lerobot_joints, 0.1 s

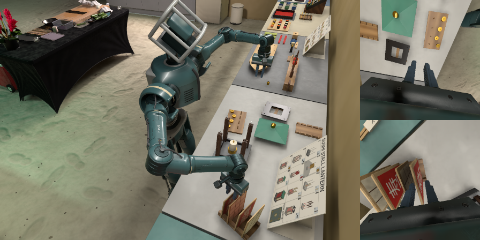R joints 96 64 -112 101 -91 73 -28, 444 -342 152, 0 0 -100, -91 42 0, 26. L joints 117 76 -103 107 100 -100 -59, 397 387 326, -1 0 -100, -100 1 1, 21. Torso joints 485. Base. Camera 502 -935 1086, -33 67 -66, 91 41 -4
{"right_j1.pos": 95.7, "right_j2.pos": 63.9, "right_j3.pos": -112.1, "right_j4.pos": 101.2, "right_j5.pos": -90.5, "right_j6.pos": 72.8, "right_j7.pos": -27.9, "right_grip.pos": 24, "left_j1.pos": 116.6, "left_j2.pos": 75.9, "left_j3.pos": -103.4, "left_j4.pos": 107.2, "left_j5.pos": 100.3, "left_j6.pos": -100.2, "left_j7.pos": -59.4, "left_grip.pos": 19, "t1.pos": 485.4, "forward.pos": 0.0, "left.pos": 0.0, "turn_left.pos": 0.0}

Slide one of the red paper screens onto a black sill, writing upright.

{"right_j1.pos": 95.7, "right_j2.pos": 63.9, "right_j3.pos": -112.0, "right_j4.pos": 101.2, "right_j5.pos": -90.5, "right_j6.pos": 72.8, "right_j7.pos": -28.0, "right_grip.pos": 0, "left_j1.pos": 116.6, "left_j2.pos": 75.9, "left_j3.pos": -103.4, "left_j4.pos": 107.1, "left_j5.pos": 100.3, "left_j6.pos": -100.2, "left_j7.pos": -59.4, "left_grip.pos": 19, "t1.pos": 485.4, "forward.pos": -0.1, "left.pos": 0.2, "turn_left.pos": 0.0}
